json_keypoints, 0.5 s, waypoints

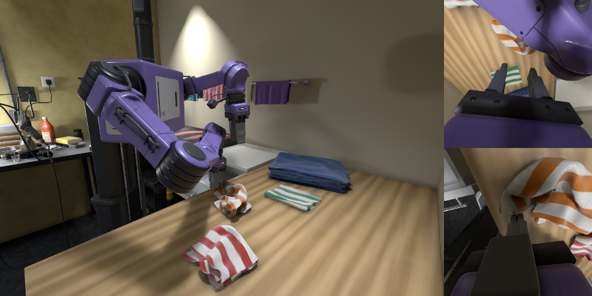R 304 6 876, 0 0 -100, 79 -61 0, 3. L 397 -26 1079, 9 5 -99, -48 88 0, 44. Base. Camera 450 -720 1230, -15 95 -26, 99 16 1
{"right": {"points": [304.3, 6.0, 996.1, 295.4, 13.2, 876.1, 313.4, -0.6, 876.0]}, "left": {"points": [385.9, -32.1, 1198.6, 381.3, 1.7, 1079.1, 412.3, -54.6, 1079.3]}, "base": [0.0, 0.0, 0.000]}

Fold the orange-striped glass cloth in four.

{"right": {"points": [303.9, -8.1, 1022.9, 294.0, -1.5, 902.9, 313.8, -15.8, 902.9]}, "left": {"points": [413.7, 50.4, 1196.8, 427.3, 83.2, 1077.7, 434.3, 19.4, 1078.3]}}
